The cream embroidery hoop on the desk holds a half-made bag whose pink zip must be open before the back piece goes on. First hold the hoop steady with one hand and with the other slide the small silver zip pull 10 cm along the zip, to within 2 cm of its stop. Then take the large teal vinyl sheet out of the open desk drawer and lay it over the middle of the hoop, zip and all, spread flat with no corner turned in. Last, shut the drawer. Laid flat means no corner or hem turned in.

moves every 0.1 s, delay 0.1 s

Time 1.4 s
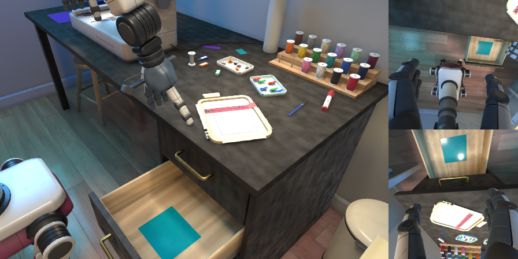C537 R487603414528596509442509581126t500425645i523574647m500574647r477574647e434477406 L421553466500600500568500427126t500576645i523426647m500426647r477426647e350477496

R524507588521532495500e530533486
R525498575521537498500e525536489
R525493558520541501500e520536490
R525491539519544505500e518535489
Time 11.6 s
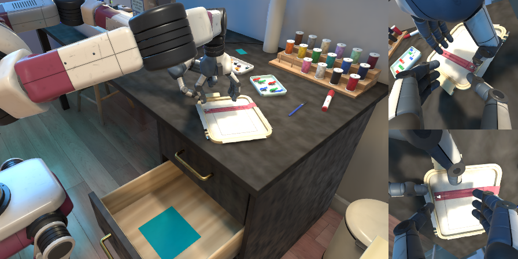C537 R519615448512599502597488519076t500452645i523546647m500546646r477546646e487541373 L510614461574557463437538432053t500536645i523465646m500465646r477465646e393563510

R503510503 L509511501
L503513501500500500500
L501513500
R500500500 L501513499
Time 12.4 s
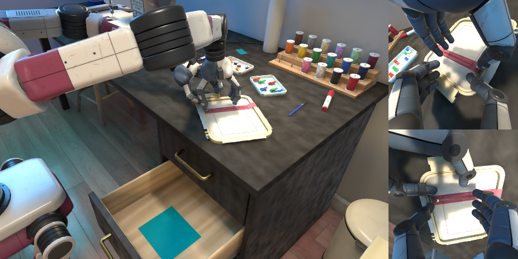C537 R520618449512599502597488519076t500452645i523546647m500546646r477546646e488542375 L514621461574555462437539433051t500535645i523465646m500465646r477463646e396574505

Lt500502500r500504501
Lt500503500
Lr500505501
Lr500506501
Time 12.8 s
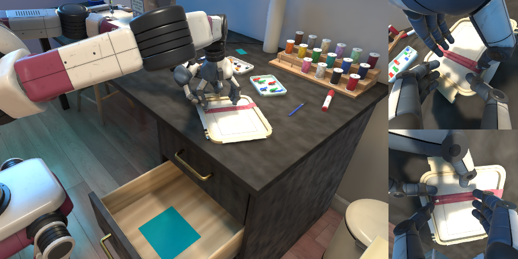C537 R520618449512599502597488519076t500452645i523546647m500546646r477546646e488543375 L514621461575555463437539433051t500534644i523465646m500465646r477463646e396574505

Lt500504501
R504501501
R505501502 Lt500504501r500507501
Lr500507502
Lt500504501
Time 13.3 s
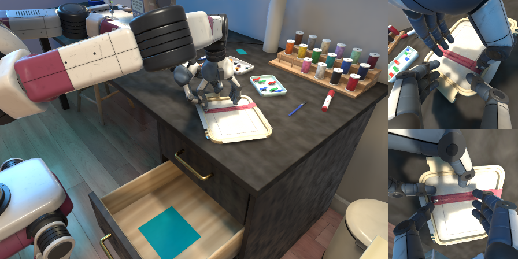C537 R521618449512599502597488519076t500452645i523546647m500546646r477546646e488543376 L514621461575555463437539433052t500535644i523465646m500465646r477464646e396573506

Lt500504501
L502514500500501502500t500504501r500507501
R501504501 Lt500504501r500507501
R501508501 Lt500504501
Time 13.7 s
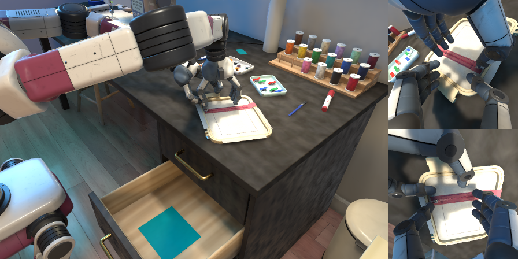C537 R520618450512599502597488519076t500452645i523546647m500546646r477546646e488543376 L514621461575555463437540433053t500536645i523465646m500465646r477465647e396573506

R501511500e502506499 Lr500507500
R502512500
R503512500500500499500 Lr500508500
R503512501500500497500
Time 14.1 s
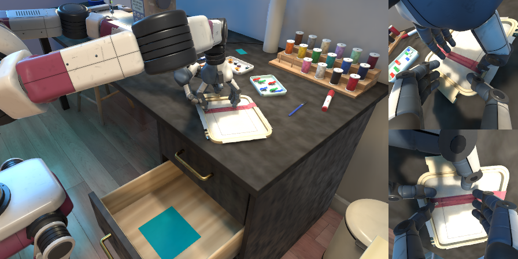C537 R520621449512599502597488519075t500453645i523546647m500546646r477546646e488545376 L514620462575555463437540433053t500536645i523465646m500465646r477465647e396573506

R504513501500500497500t500499500 L501515499
R506513501 L500515499
R510513502500500498500t500498500 Lt500505501
R515513502t500499501 L500514500r500510499
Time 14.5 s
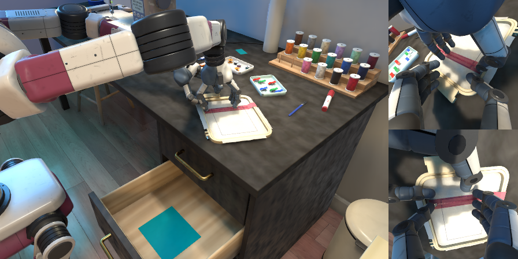C537 R520622450513599503597486519076t500452644i523546647m500546646r477546646e488545376 L514621461575555463437540433052t500535645i523465646m500465646r477464647e396574506

R518513503501500496500 L499514500t500506501
R519513503t500506502 L499514500t500507501
R520514503t500509502 L498514500r500511498
R521514504t500512502 L498514500t500508501r500512498
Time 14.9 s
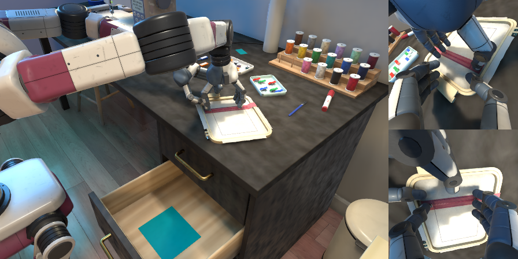C537 R526622451513599503597487520084t500444644i523546647m500546646r477546646e489546379 L513621461575555463438540433050t500534645i523465646m500465646r477463648e396574506

R523514504500501495500t500514502 L497514500t500509501
R524514504t500515502 Lt500510501r500514497
R524514504t500516502 Lt500512501r500515497
R524514504t500517502 Lr500516497
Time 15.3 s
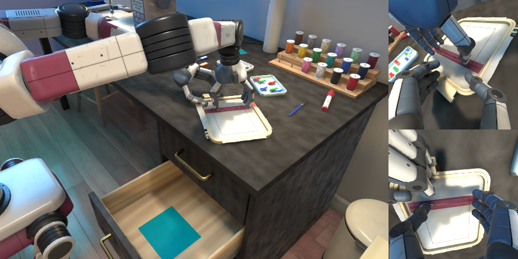C537 R532622452512599503597487520083t500445644i523546647m500546646r477546646e489548382 L513621461575555463437540433049t500532645i523465646m500465646r477462647e396574506

R524514504t500517502 Lt500513501r500516497
R524514504t500516502 L498514500t500514501r500516497
R524514504t500516502 Lr500516497
R523514504e501512510 Lt500515500r500516497
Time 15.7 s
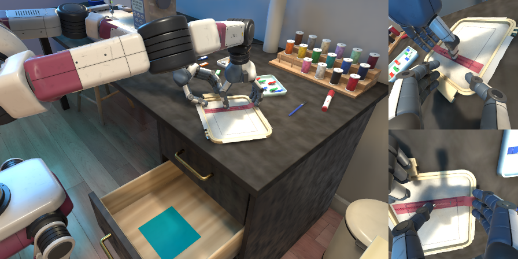C537 R539622454512599503597487519077t500451645i523546647m500546646r477546646e488550388 L513621461575555463438540433050t500533645i523465646m500465646r477463647e396573506

R521515503 Lr500516497
R517515503 Lt500515500r500516497
R513515502 Lt500515500r500516497
Lt500516500r500516497
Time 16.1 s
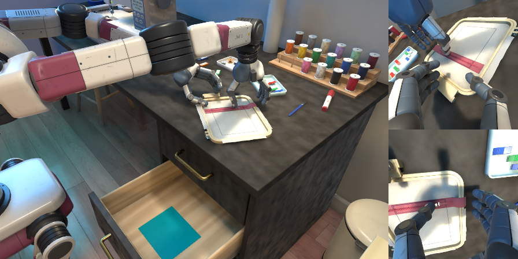C537 R545621455513599503597487519074t500454646i523546647m500546646r477546646e488554393 L513621461575554463438540433051t500534645i523465646m500465646r477465646e396573506

Rt500512500 Lr500516497
hold
Lt500516499
R506513501
R502509500t500513500 L498514499t500517499
R500499500 L499514499r500516498
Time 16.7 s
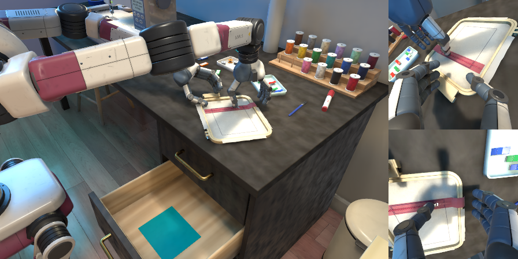C537 R545621455513599503597487519076t500452645i523546647m500546646r477546646e488554393 L513621461575554463438540433052t500535645i523465646m500465646r477466646e396573506

R500487500 L499514499t500516500r500515498
R498474500t500509500 L499514498r500514499
R493466497t500504499 L499514498t500502501i500501500m500501500r500503501
R483476493t500493499e499482479 Lt500494501i500503500m500503500r500501501
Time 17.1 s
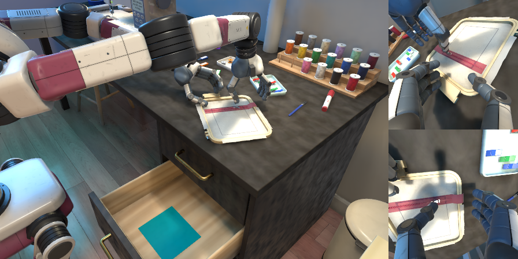C537 R544615454517599503597483519067t500461646i523546647m500546646r477546646e488548389 L514620462575555463438540433056t500539644i523465646m500465646r477469646e396573506

R472489487t500490499e501486469 L500514498t500488499i500505499m500505499r500502500
R464497482t500505500i500491500m500491500r500491500e500487462 L501511499t500488498i500506499m500506499
R462501480499499501500i500488500m500488500r500488500e499490464 L501505499t500492499i500503500m500503500r500503501
R463502475499497502500t500512500i500488500m500488500r500488500 L500495498t500498500i500500501m500500501r500502501
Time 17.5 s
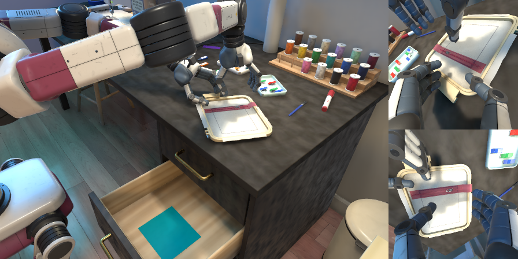C537 R532607449518598504596482519071t500457645i523545647m500545647r477545647e487541376 L514621462575555463437540433044t500531644i523469646m500469646r477468645e396573506

R462503469499496503500t500505500i500494500m500490500r500490500e498502457 L499483498t500508502i500495501m500495501r500498502
R461504464499495503500t500504500i500495500m500495500r500495500e500517454 L497472499r500496501
R462504462498494503500i500499500m500499500r500499500e499524454 L495470501t500507501r500497500
R464506461498494503500t500508499i500496500m500498500r500498500e496524457 L490477508
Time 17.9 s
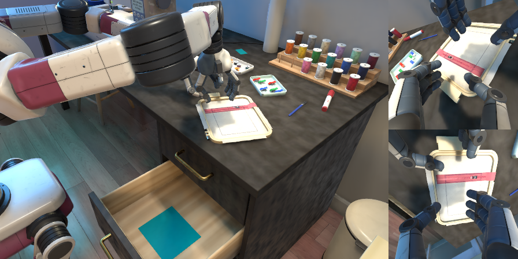C537 R516607436516599504596483524048t500466645i523534647m500532647r477532647e487542357 L514613461574556463437539433047t500533645i523468647m500468647r477467647e396568507

R464506462498494504500t500502500i500499500m500499500r500499500e493522459 L482484519
R463505462498493504500t500507498i500496499m500495499r500495499e490522459 L473489526
R463506461498493503500t500498500i500498500m500499500r500499500e488522463 L469495530
R464506461498494503500e485518462 L469497531e470493531
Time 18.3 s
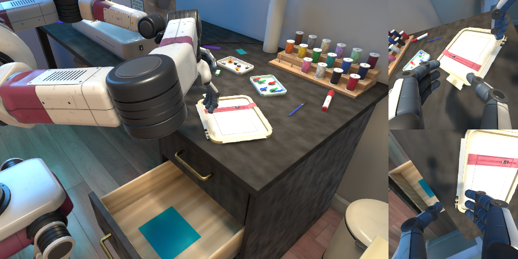C537 R498608418513599504593487535041t500471644i523531646m500530646r477530646e482554334 L505604470574556463437539433052t500536645i523466647m500466647r477466646e385560519

R463506461498494504500e483519464 L469498532e469495528
R463507462498493504500e480520465 L470496530
R464510462498493503500e478521466 L471498527
R467518464498493503500 L477500523
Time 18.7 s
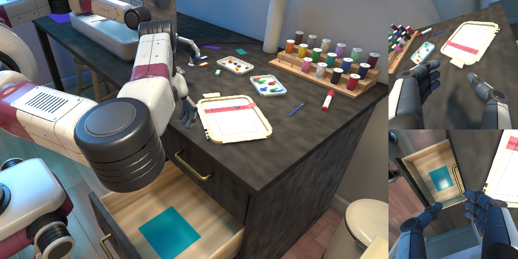C537 R485610403510599504590490543043t500469645i523530647m500530647r477530647e476560322 L493601481574556463437539433052t500536645i523466647m500466647r477466646e375557528

R471529469497493504500 L485500516
R479540476497493504500 L492500508
R488548485498494504500
R493552491499494503500
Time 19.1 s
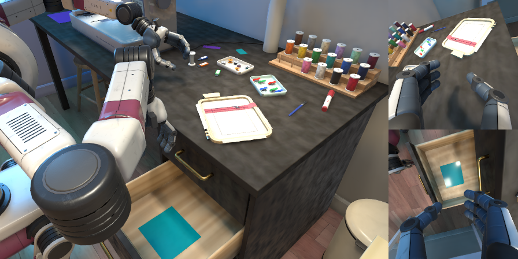C537 R472621390506600502585494552044t500469645i523530647m500530647r477530647e466569310 L486600488574556462436539433052t500536645i523466647m500466647r477466646e367558533

R496553495499495502500 L501502500
R498553498499495501500
R500554500499495501500
R501554500500496501500
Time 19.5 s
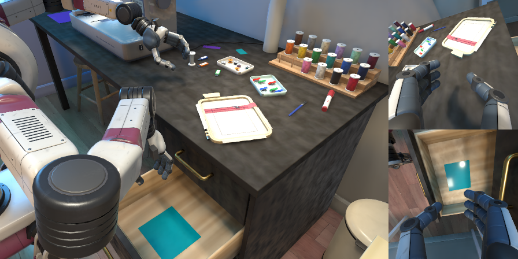C537 R470643388502600501581498559044t500468645i523530647m500530647r477530647e465571310 L486600489574556462436539433052t500536645i523466647m500466647r477466646e367558533

R501553500500497501500
R501553500500497501500
R502553501500497501500
R502553501
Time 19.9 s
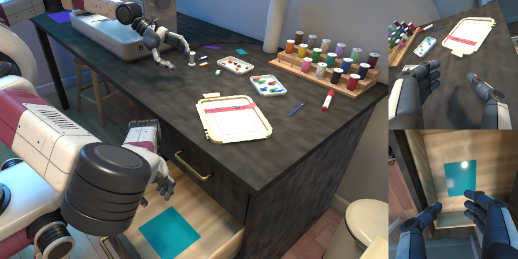C537 R471666388500600500578500563044t500468645i523530647m500530647r477530647e473571318 L486601489574556462436539433052t500536645i523466647m500466647r477466646e367558533

R502553501500499500500
R502550502
R502546503501499500500
R502537502
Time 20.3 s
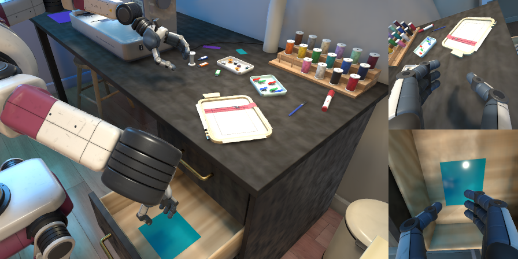C537 R472689389500600499576501565044t500468645i523530647m500530647r477530647e482576332 L486601489574556462436539433052t500536645i523466647m500466647r477466646e367558533

R502525501
R501514500
R500505500
R500501500
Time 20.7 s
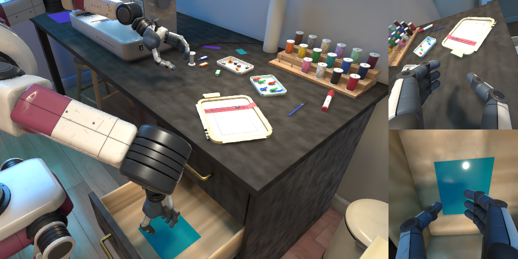C537 R472701389500600500576500565044t500468645i523530647m500530647r477530647e485581340 L486601489573556462436539433052t500536645i523466647m500466647r477466646e367558533

hold
hold
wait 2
R498500499
hold
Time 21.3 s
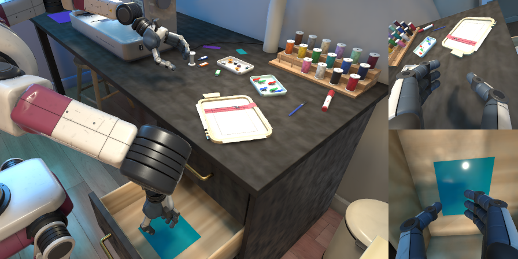C537 R472701389500600500576500565044t500468645i523530647m500530647r477530647e485581340 L486601489573556462436539433052t500536645i523466647m500466647r477466646e367558533

R499500499
hold
hold
R500506500
R500512501
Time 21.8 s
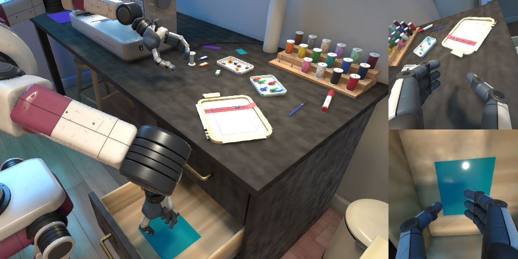C537 R472701389500600500576500565044t500468645i523530647m500530647r477530647e484581340 L486601489573556462436539433052t500536645i523466647m500466647r477466646e367558533

R500520501
R500525501 L500500500
R500522501
R500516500
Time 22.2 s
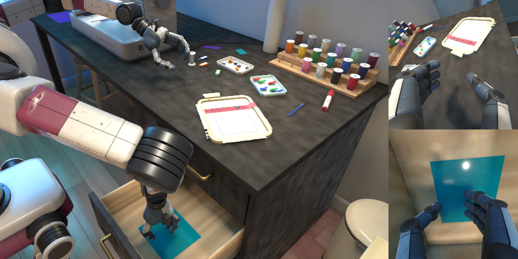C537 R472711389500600500576500565044t500468645i523530647m500530647r477530647e486587346 L486601489573556462436539433052t500536645i523466647m500466647r477466646e367558533

R500511500
R500510500
R501509500
R500507500
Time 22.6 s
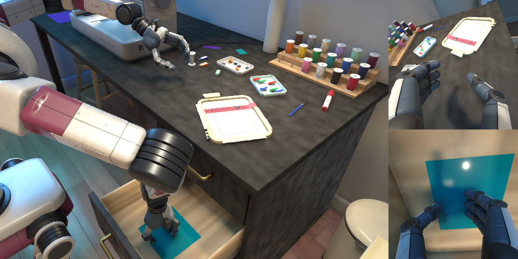C537 R472715389500600500576500565044t500468645i523530647m500530647r477530647e486590348 L486601489573556462436539433052t500536645i523466647m500466647r477466646e367558533

hold
Ri500501500
Rt500504500i500495500m500495500r500495500
hold
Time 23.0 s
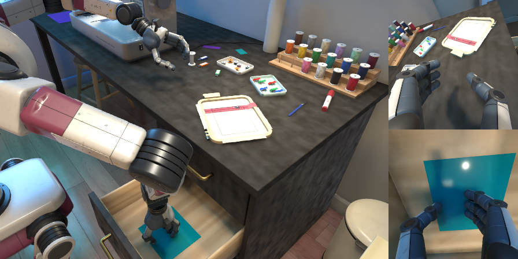C537 R472716390500600500576500565043t500469645i523529646m500530646r477530646e485590349 L486601489573556462436538433052t500536645i523466647m500466647r477466646e367558533

hold
Rt500504500i500496500m500496500r500496500
R500503499t500504500i500496500m500496500r500496500
Rt500504500i500496500m500496500r500496500
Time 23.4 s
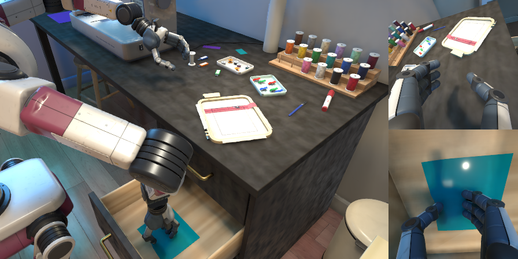C537 R472716390500600500576500565036t500471645i523525646m500525646r477525646e485590349 L486601489573556462436539433052t500536645i523466647m500466647r477466646e367558533

Rt500504500i500496500m500496500r500496500
Rt500504500i500496500m500496500r500496500
Rt500504500i500496500m500496500r500496500
Rt500499500i500496500m500496500r500496500
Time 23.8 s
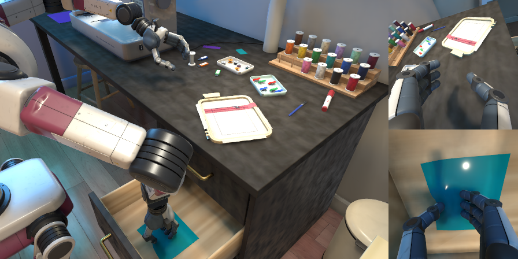C537 R472716390500600500576500565029t500474645i523521646m500521646r477521646e485590349 L485601489573556462436539433052t500536645i523466647m500466647r477466646e367558533

Rt500499500i500496500m500496500r500496500
Ri500496500m500496500r500496500
Ri500496500m500496500r500496500
Ri500496501m500496501r500496501
Ri500496501m500496501r500496501
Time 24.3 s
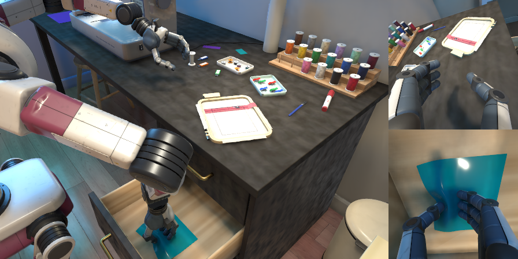C537 R472716390500600500576500565024t500474644i523516646m500516646r477516646e486590349 L486601489573556462436539433052t500536645i523466647m500466647r477466646e367558533

Ri500496500m500496500r500496500
Ri500495500m500495500r500495500
Rt500499500i500495500m500495500r500495500
Ri500495500m500495500
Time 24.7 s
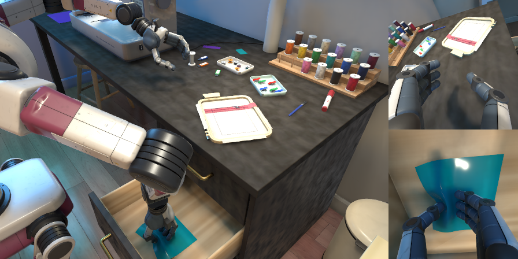C537 R472716390500600500576500565020t500473644i523511646m500511646r477511646e485590349 L486601489573556462436539433052t500536645i523466647m500466647r477466646e367558533

Ri500495500m500495500r500495500
Ri500495500m500495500r500495500
Ri500495500m500496500
Ri500495500m500496500r500496500
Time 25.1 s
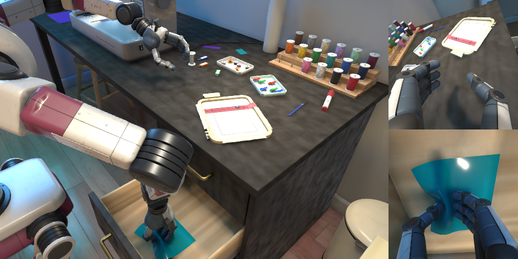C537 R472716390500600500576500565015t500473644i523505646m500506646r477506646e485590349 L486601489573556462436539433052t500536645i523466647m500466647r477466646e367558533

Ri500496500m500496500r500496500
Ri500497500m500496500r500496500
Rt500502500i500499500m500499500r500499500
Rt500508498i500497498m500497498r500498498
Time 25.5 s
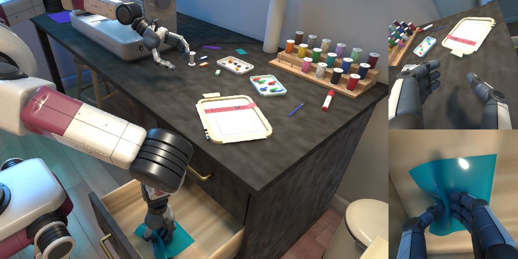C537 R472716390500600500576500565010t500473644i523501646m500502646r477502646e485590349 L486601489573556462436539433052t500536645i523466647m500466647r477466646e367558533

Rt500514496i500494497m500495497r500495497
R500500499t500515496i500493497m500494497r500494497
R500493500
R500485500t500510497i500496499m500494498r500496499
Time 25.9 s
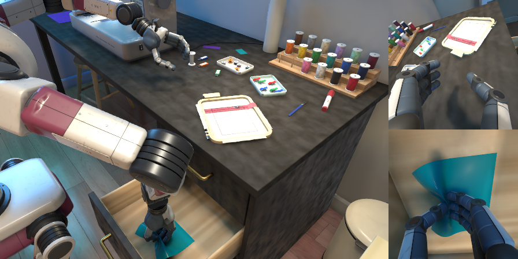C537 R472716389500600500576500565001t500482642i523496644m500500645r477498644e486591349 L486601489573556462436539433052t500536645i523466647m500466647r477466646e367558534

R499478499m500493498
R500473499r500497500
R499471500t500509497m500491497
R498466499t500509497r500497500
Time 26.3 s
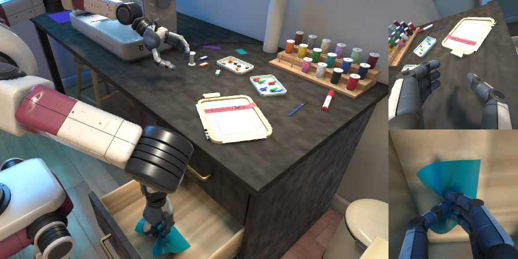C537 R472705389500600500576500565000t500483642i523493643m500501646r477495643e485585344 L486601489573556462436539433052t500536645i523466647m500466647r477466646e367558534

R497459497t500510497
R496456496i500499500r500498499
R496457497
R497465498t500510496
